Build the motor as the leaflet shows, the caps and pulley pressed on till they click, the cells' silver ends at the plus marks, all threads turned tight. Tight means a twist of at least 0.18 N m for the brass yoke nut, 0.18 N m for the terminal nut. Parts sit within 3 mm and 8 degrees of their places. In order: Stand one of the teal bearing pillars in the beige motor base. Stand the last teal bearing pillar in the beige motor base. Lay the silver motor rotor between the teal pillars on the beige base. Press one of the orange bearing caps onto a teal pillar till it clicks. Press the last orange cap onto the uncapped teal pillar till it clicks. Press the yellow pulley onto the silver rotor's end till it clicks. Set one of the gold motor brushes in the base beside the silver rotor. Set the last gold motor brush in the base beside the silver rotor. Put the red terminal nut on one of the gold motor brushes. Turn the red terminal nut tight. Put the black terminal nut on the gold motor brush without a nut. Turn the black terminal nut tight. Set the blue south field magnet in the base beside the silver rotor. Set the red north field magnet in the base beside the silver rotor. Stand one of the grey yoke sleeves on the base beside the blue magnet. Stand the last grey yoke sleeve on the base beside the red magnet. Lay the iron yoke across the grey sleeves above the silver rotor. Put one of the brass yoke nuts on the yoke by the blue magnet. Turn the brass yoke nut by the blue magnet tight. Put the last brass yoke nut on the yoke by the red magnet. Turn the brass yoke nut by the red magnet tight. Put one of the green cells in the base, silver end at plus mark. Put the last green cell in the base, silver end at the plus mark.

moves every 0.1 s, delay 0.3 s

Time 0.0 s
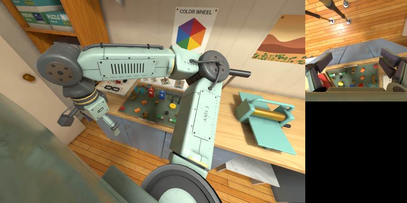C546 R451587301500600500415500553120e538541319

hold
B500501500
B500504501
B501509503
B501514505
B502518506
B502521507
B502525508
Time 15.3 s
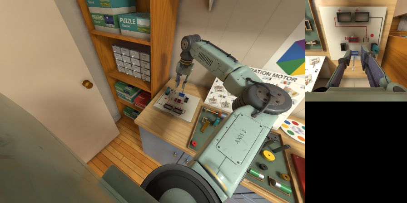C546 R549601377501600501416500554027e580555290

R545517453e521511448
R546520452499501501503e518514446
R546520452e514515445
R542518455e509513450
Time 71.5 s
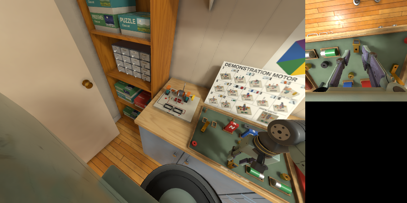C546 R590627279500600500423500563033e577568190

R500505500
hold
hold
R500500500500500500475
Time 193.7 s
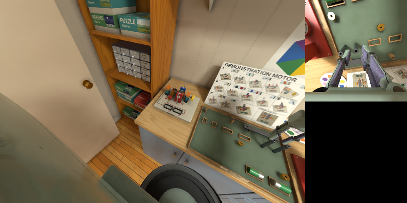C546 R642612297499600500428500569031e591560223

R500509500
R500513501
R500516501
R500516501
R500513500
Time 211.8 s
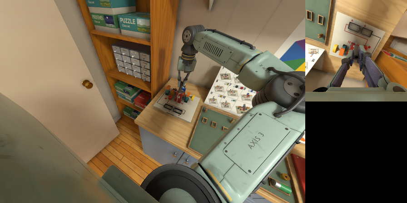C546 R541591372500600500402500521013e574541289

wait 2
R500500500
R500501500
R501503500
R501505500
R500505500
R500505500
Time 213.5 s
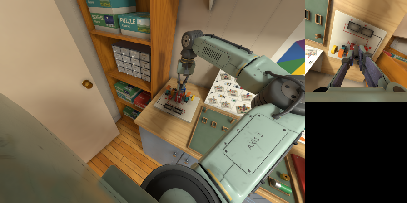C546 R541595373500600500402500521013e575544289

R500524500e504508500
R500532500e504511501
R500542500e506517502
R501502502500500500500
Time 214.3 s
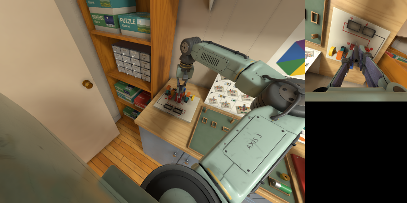C546 R542601373501600501402501521013e576546289

R500500500501500500500
R499499500502500500500e504505498
R499498499503500500500e506509498
R500497499e505508498
R500498499501500500500e502504499
hold
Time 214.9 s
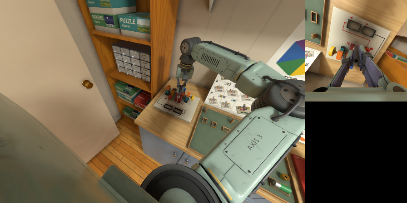C546 R541601373501600503402500521013e578548289

hold
hold
hold
hold
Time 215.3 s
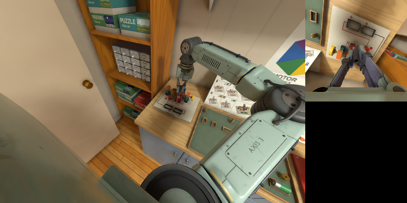C546 R541600372501600504402500521013e578549288

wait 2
R501500499
hold
R500501499
R500503499
R500505500
R500506500
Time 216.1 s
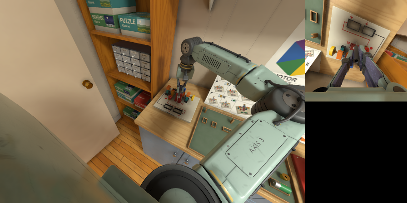C546 R541601372501600504402500521013e579549288

R500500500
hold
hold
hold
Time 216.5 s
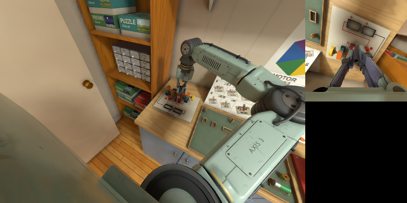C546 R541601372501600504402500521013e579550288

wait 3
R500499499
hold
R500501499
R500504499
R500506499
R500506500
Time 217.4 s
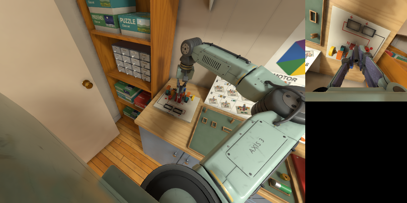C546 R541601372501600505402500521013e579550288

R500505499
R500505499
R500506499
R500506499
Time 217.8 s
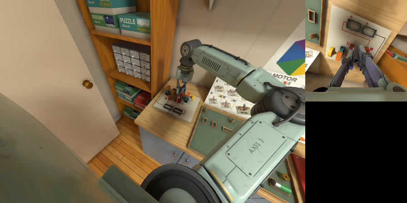C546 R541603372501600504402500521013e579551288

R500506499
R500506499
R500506499
R500505499
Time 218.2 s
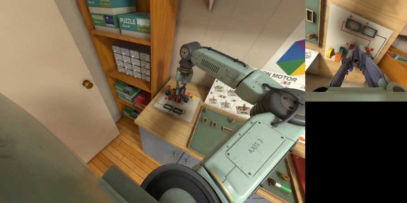C546 R541606372501600505402500521013e580553288

R500505499
R500506499
R500506499
R500505499
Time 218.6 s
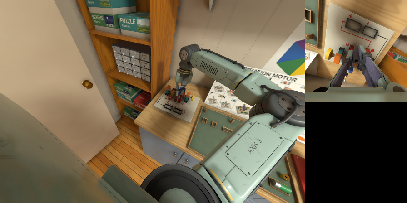C546 R541608372501600505402500521013e580554288

R500505499
R500506499e500499500
R500506499
R500505499
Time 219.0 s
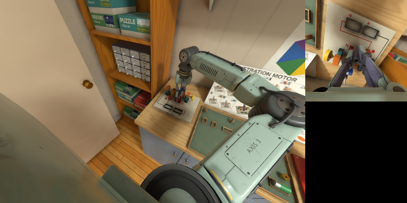C546 R541610372501600505402500521013e580555288

R500499500
hold
hold
R500500499
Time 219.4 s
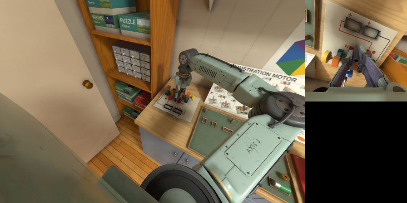C546 R541613372501600504402500521013e580555288

hold
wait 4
R500502500
R500504500
R500505500
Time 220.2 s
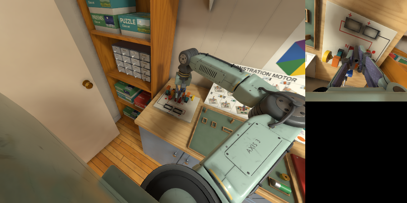C546 R541612372501600505402500521013e580555288

R500505499
R500505499
R500505499
R500505499
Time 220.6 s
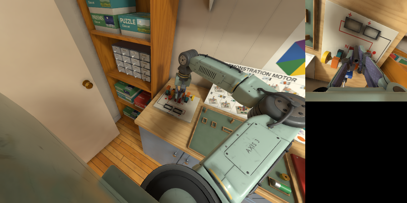C546 R541614372501600504402500521013e581556288

R500505499
R500505499
R500506499
R500506499
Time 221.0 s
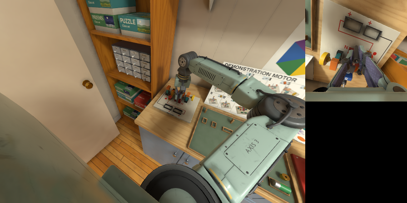C546 R541616372501600504402500521013e581557288

R500505499
R500505499
R500506499
R500506499
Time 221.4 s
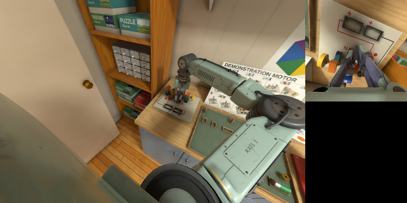C546 R541618372501600504402500521013e581559289

R500505499
R500503499
hold
hold
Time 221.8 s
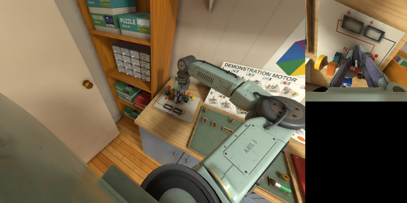C546 R541621372501600504402500521013e581560289

R500500500
hold
hold
R500499500
R500499500500500500510
R500499500500500500507
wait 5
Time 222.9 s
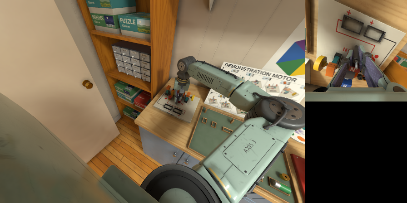C546 R541621372501600504402500521013e581560289

hold
hold
hold
R500493500
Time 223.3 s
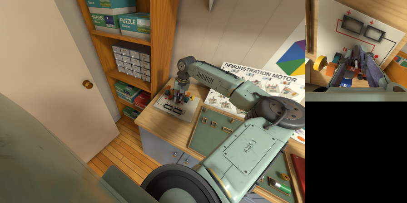C546 R541621372501600504402500521020e581560289

R500484499
R501471499
R503462499500499500500e496481497
R511463495500497499500e499481492
R521472489500493499503e506488483
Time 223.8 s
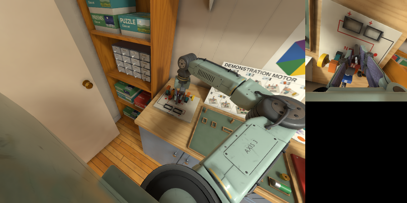C546 R541614372501600504402500521020e581557288

R537484482499488500500e514498473
R550495476499485500508e518505466
R557500473499483500500e519508462
R557501472499482499507e516508464
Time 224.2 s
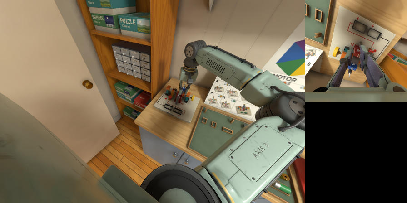C546 R554602366501600504400501508025e583552282

R557503472499482499500e514509465
R557505472499482499507e512511466
R558509472499482499500e509510470
R558513472499482499507e508513471
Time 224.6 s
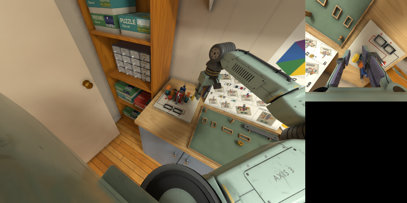C546 R575602355500600504401501484034e590556265

R558517472499482499500e507515474
R558520472499482499500e506516477
R558523471499482499500e504513479
R557523472499482499500e503513483
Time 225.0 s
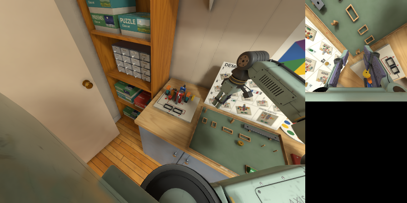C546 R603608341500600502410501456044e594562252

R556522473499482499500e502513487
R557522473499482500500e501511492
R558521472499482500500e501512497
R553518474499483499500e501508502
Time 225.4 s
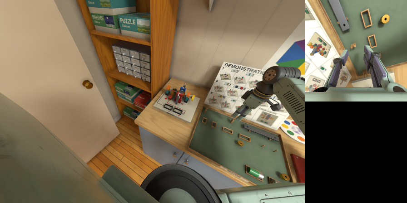C546 R625617330500600501423501436044e595568244

R543515479500485499500
R533510485500489499500
R517505494500494498500
R505502499
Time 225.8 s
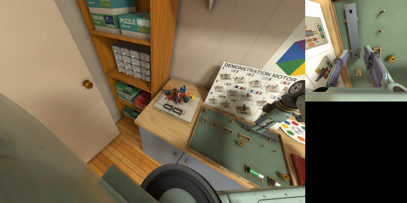C546 R647625318499600500442499419044e595572244

R501500501500500499500
hold
hold
hold
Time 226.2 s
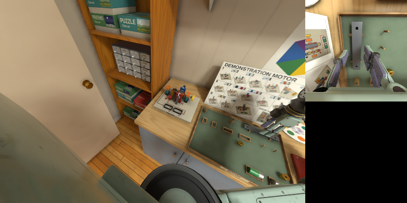C546 R652627316500600500446500416044e596573245

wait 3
R499502499
R499505499
R499510499
R499513499
